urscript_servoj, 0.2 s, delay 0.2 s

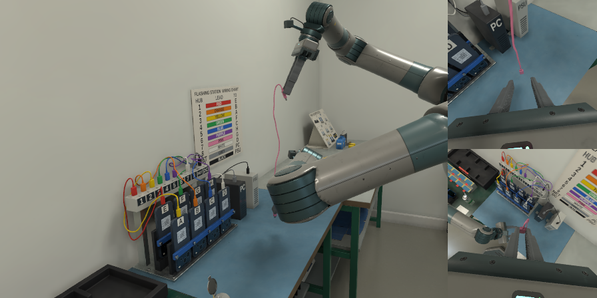R joints 115 22 -78 101 -82 90 -127, 589 3 515, 36 21 -91, 49 -87 0, 16. L joints 68 37 -89 121 -139 62 -129, 598 42 107, 46 -39 -80, -64 -76 0, 46. Torso joints 705. Base. Camera 223 1080 566, 49 -85 -21, -87 -49 -5
servoj([2.0150, 0.3821, -1.3666, 1.7708, -1.4342, 1.5752, -2.2098]) # right
rq_move(223) # right
servoj([1.1905, 0.6499, -1.5507, 2.1037, -2.4300, 1.0907, -2.2579]) # left
rq_move(163) # left
set_torso([0.705])
set_base([0.000, 0.000, 0.0000])

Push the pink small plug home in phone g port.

servoj([2.0152, 0.3826, -1.3660, 1.7723, -1.4343, 1.5746, -2.2089]) # right
rq_move(255) # right
servoj([1.1736, 0.5298, -1.5562, 1.9606, -2.4439, 1.1296, -2.2159]) # left
